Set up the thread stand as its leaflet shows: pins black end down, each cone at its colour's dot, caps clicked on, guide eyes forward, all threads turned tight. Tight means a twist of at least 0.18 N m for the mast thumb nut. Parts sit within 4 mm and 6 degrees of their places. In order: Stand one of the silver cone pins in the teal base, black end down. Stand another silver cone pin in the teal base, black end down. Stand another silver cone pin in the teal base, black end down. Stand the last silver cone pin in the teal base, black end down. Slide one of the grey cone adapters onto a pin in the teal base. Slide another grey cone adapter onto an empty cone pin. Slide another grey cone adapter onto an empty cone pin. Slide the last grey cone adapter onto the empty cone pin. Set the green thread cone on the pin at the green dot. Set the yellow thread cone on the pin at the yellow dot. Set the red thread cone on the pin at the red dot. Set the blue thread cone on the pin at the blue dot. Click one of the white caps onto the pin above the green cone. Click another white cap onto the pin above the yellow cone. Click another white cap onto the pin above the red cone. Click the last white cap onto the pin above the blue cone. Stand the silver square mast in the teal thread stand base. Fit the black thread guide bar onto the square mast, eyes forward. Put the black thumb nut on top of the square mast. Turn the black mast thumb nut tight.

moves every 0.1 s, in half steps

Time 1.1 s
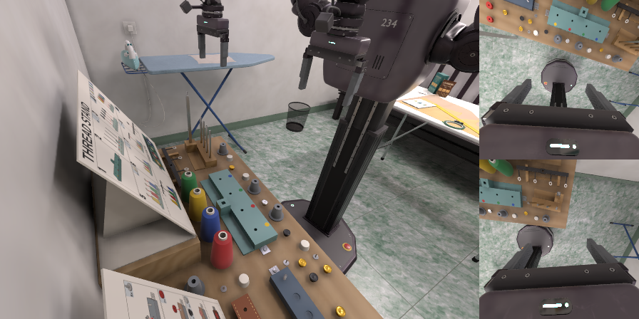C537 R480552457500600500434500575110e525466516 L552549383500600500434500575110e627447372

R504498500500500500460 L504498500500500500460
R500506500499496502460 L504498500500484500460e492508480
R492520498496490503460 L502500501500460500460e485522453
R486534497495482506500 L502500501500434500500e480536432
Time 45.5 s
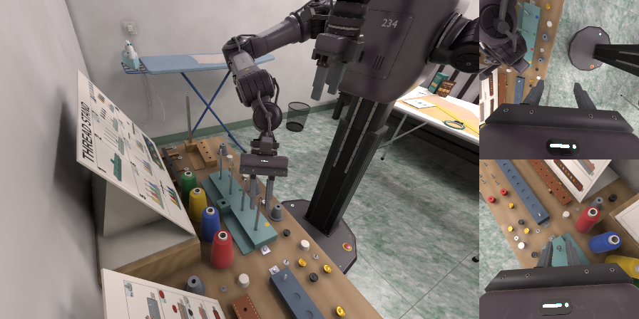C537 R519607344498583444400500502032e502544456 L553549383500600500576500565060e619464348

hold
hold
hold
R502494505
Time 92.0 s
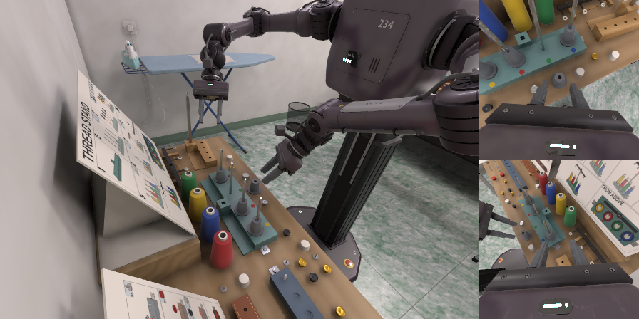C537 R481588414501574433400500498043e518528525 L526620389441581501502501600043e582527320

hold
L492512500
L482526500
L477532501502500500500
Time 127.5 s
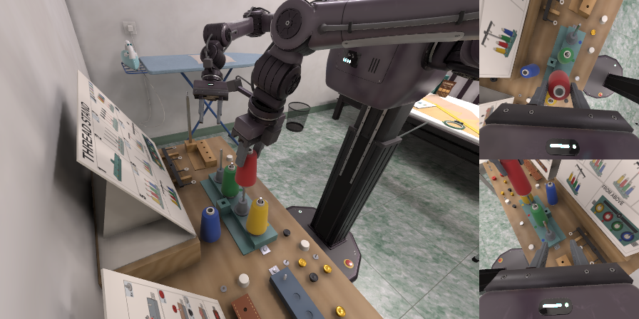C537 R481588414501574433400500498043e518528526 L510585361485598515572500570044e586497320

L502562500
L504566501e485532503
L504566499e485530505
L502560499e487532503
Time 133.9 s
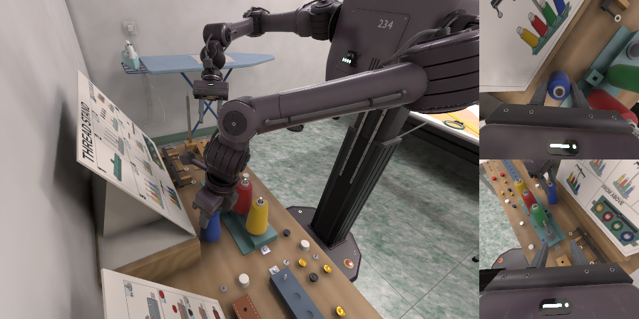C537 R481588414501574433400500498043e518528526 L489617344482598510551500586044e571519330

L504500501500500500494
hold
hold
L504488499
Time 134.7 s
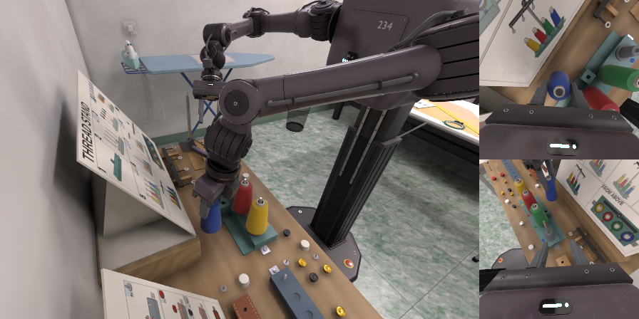C537 R481588414501574433400500498043e518528526 L489607346482598510551500586043e572513329

L506422553
L507426565e495460513
L506432571e489464520
L507436576e486468525
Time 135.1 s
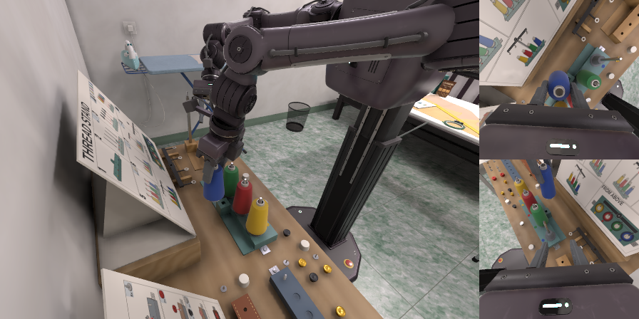C537 R481588414501574433400500498043e518528526 L490591359482598510551501586043e572504330

L508440578e485472527
L507442582e484472531
L507446582
L508454580
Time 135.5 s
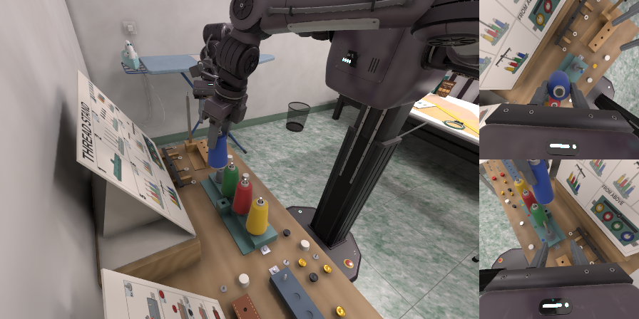C537 R481588414501574433400500498043e518528526 L491579377482598510551501586043e569497336

L509462576
L507480565
L506498551
L504514534
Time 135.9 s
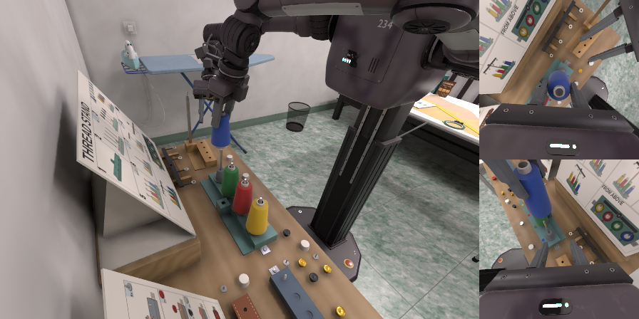C537 R481588414501574433400500498043e518528526 L491575392482598510551500586043e565496343

L505522515
L503520505
hold
hold
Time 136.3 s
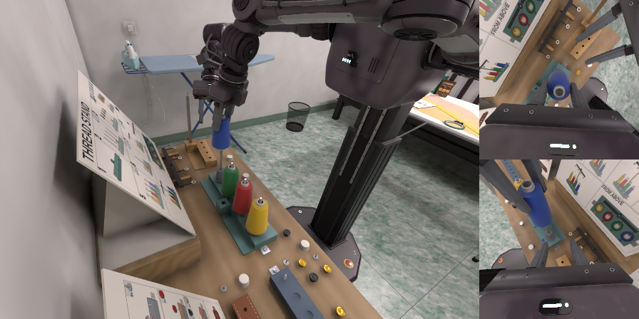C537 R481588414501574433400500498043e518528525 L491579394482598510551500586043e564498344

hold
hold
L504498499
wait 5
L504508499
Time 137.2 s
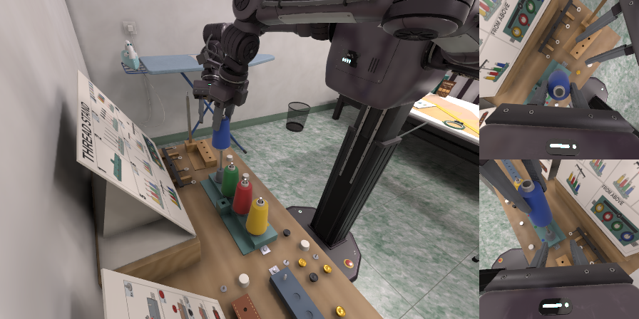C537 R481588414501574433400500498043e518528526 L492579394482598510551500586043e564498344

L504522499
L504540499
L502552499
L502562500501500502500e491532504
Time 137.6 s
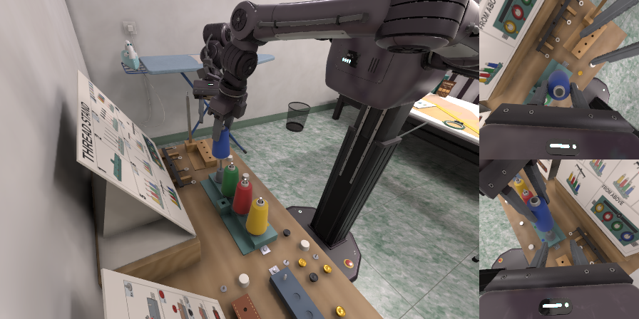C537 R481588414501574433400500498043e518528526 L491589394482598510551500586043e563503344

L504566499e490534506
L504564499e490536508
L504560499e492532508
L502548499e491528512
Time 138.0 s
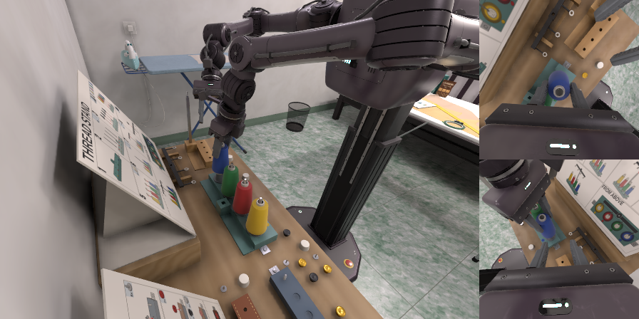C537 R481588414501574433400500498043e518528526 L492603394481598511551500586043e562509344

L502534500
L504522501
L504516499
L502512499
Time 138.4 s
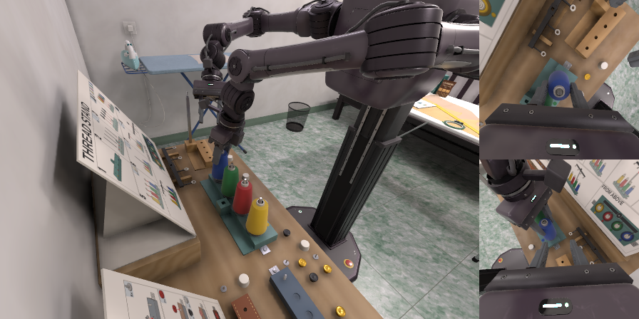C537 R481588414501574433400500498043e518528526 L491608394481598511551500586043e561513345

L504512499
L504506499
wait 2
L502500499500500500517
hold
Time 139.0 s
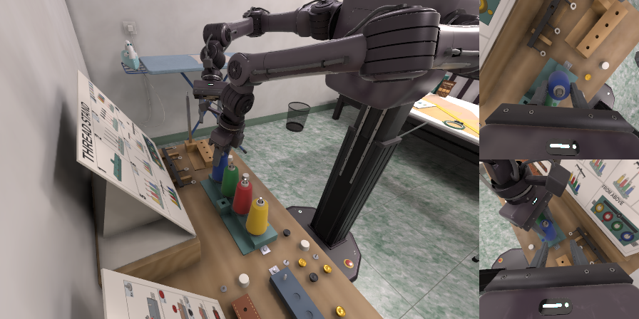C537 R481588414501574433400500498043e518528526 L492610394481598511551500586043e561514345

hold
hold
hold
hold
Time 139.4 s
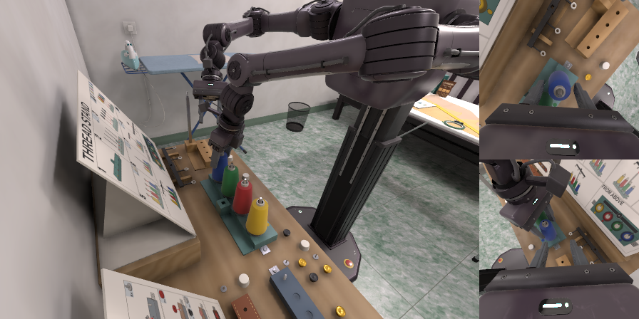C537 R481588414501574433400500498043e518528525 L491610394481598511551500586060e561514345

L506488499
L509470496
L510456494
L512450495
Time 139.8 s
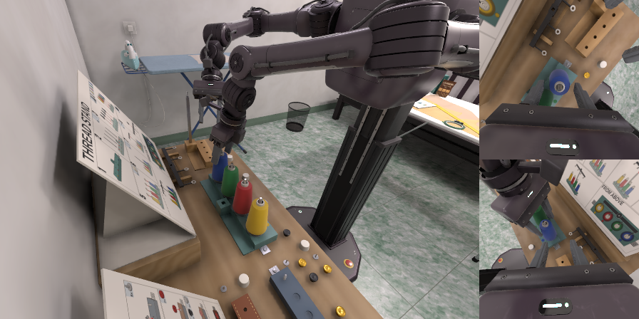C537 R481588414501574433400500498043e518528526 L492604393481598511551500586060e562511343

L517452496
L522458501500496500500
L531474507500494500500
L539496516500492500500e503498495
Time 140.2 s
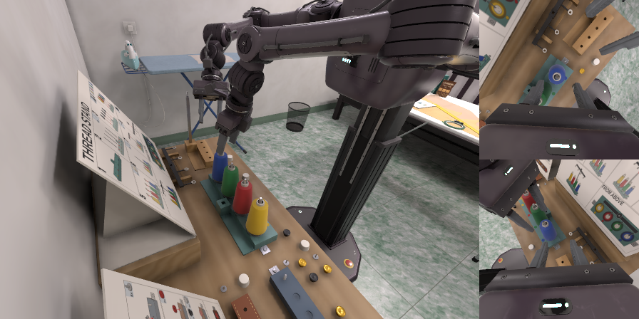C537 R481588414501574433400500498043e518528526 L497596394481598511549500587060e564507340

L550522524500488498500e501510496
L555544529500484498500e495524503
L554562531500482500500
L548572530500482500500
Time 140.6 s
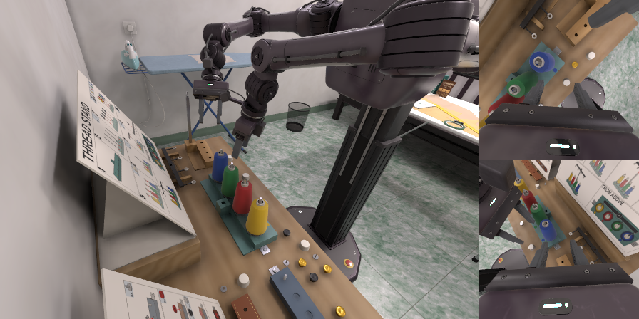C537 R481588414501574433400500498043e518528526 L507605400481598508539500592060e564512339

L540572524500484500500
L527564515500486500500
L517552508500490500500
L508534502
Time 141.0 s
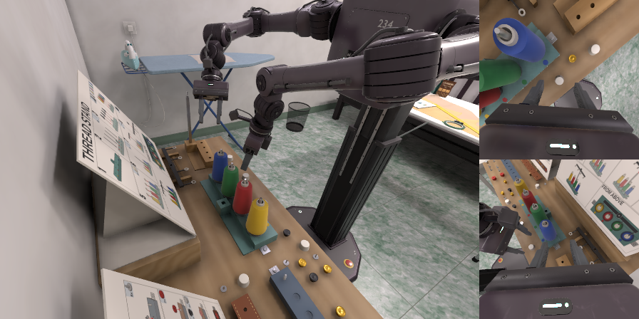C537 R481588414501574433400500498043e518528525 L513619404480598506529500596060e563521342

L504518499500498500500
L504508499
L504504501
L502502500
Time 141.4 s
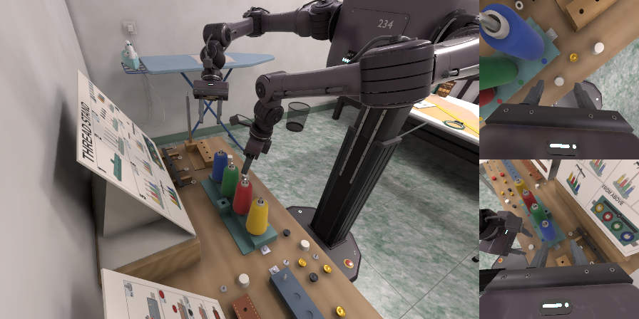C537 R481588414501574433400500498043e518528525 L514622404480598506528500596060e563523342

hold
hold
hold
L502516499501498502494e496502507
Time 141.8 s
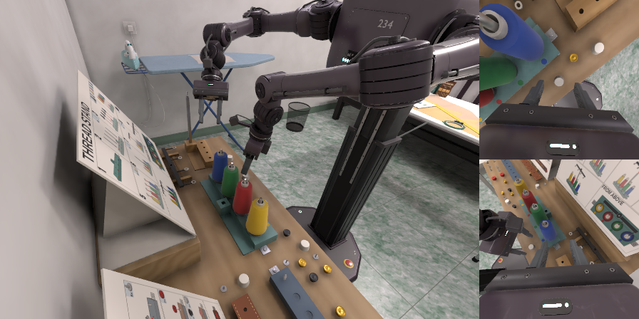C537 R481588414501574433400500498043e518528525 L513623404480598506528500596060e563523342

L502532500e495512511
L502538500500500500500e498524510
L502536499
L502532499500500500494
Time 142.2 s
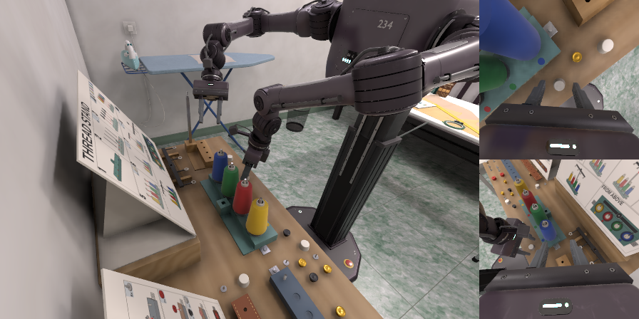C537 R481588414501574433400500498043e518528525 L513631404480598506527500596049e562527344

L502524500
L504514499500500502494
hold
L502498499500500500497
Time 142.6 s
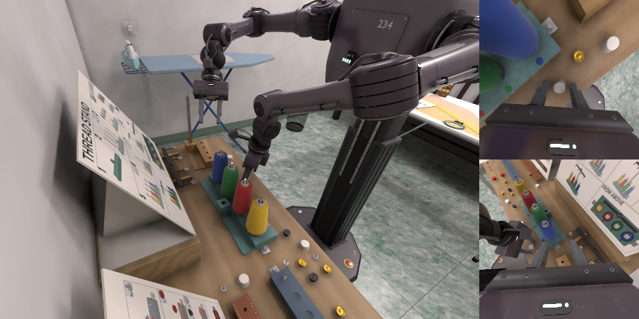C537 R481588414501574433400500498043e518528525 L514634404479598506527500596039e562530345

L502498500
hold
L502498500500500500461
L502498499
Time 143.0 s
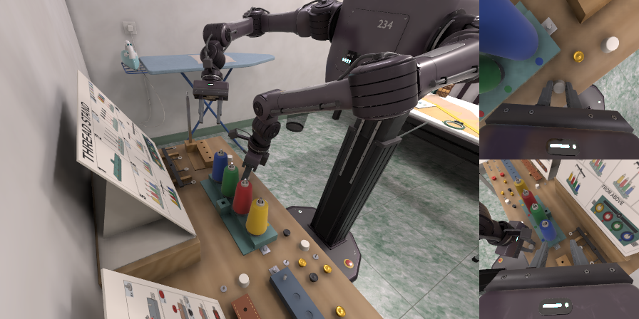C537 R481588414501574433400500498043e518528525 L513634404480598506527500596024e562530345

hold
hold
L502496499
L502480499
L502458499
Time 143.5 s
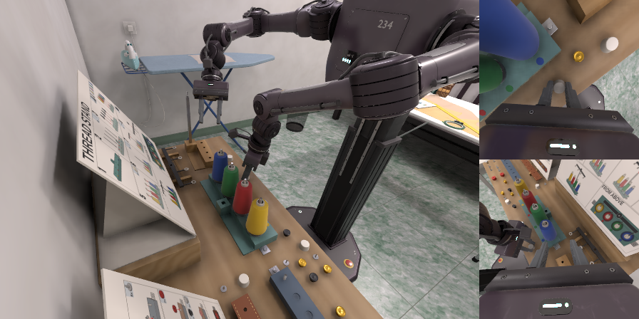C537 R481588414501574433400500498043e518528525 L513633404480598506527500596024e562529344

L500438492e501460488
L494424484
L486416472
L482412463
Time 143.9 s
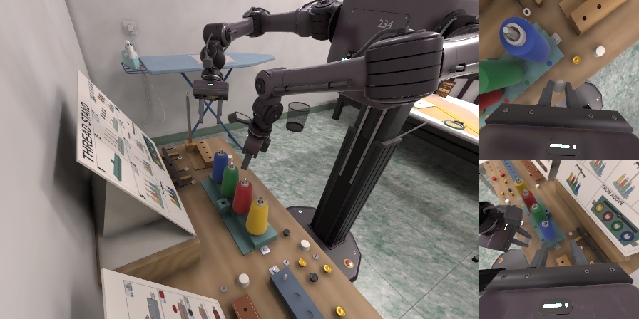C537 R481588414501574433400500498043e518528525 L511617401479598506527500596024e564519340

L478414456
L477418451e518450477
L475420449e516450483
L473424448
